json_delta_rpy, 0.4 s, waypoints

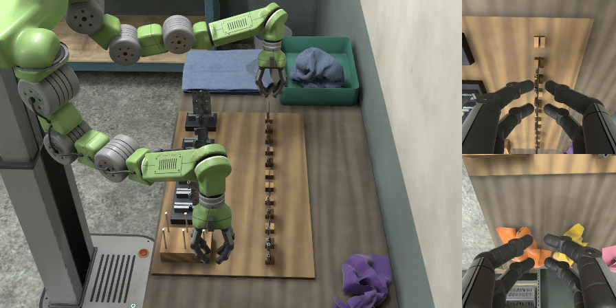R 508 -489 218, 0 -26 -97, 100 1 0, 13, tips 18 -15 146, 18 14 147, -18 15 147, -18 -14 147. L 651 234 177, 0 -26 -97, 100 -1 0, 14, tips 19 15 146, 18 -15 146, -18 -14 146, -18 15 146. Base. Camera 611 -1375 1369, -4 73 -68, 100 5 -2

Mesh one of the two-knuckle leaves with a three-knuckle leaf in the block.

{"right": {"position": {"x": 0.1, "y": 0.1, "z": -0.1}, "thumb": {"thumb_x": 0.0, "thumb_y": 0.7, "thumb_z": 0.0}, "index": {"index_x": 0.0, "index_y": -0.3, "index_z": 0.0}, "middle": {"middle_x": 0.0, "middle_y": -0.7, "middle_z": 0.1}, "ring": {"ring_x": 0.0, "ring_y": 0.2, "ring_z": 0.1}}, "left": {"position": {"x": -0.2, "y": 0.7, "z": -95.5}, "rotation": {"roll": 0.0, "pitch": 0.1, "yaw": 0.5}, "thumb": {"thumb_x": 0.0, "thumb_y": -0.4, "thumb_z": -0.2}, "index": {"index_x": 0.0, "index_y": -0.5, "index_z": -0.4}, "middle": {"middle_x": 0.0, "middle_y": 0.4, "middle_z": -0.5}, "ring": {"ring_x": 0.0, "ring_y": -0.2, "ring_z": 0.1}}, "base": {"forward": 0.0, "left": 0.1, "turn_left": 0.0}}
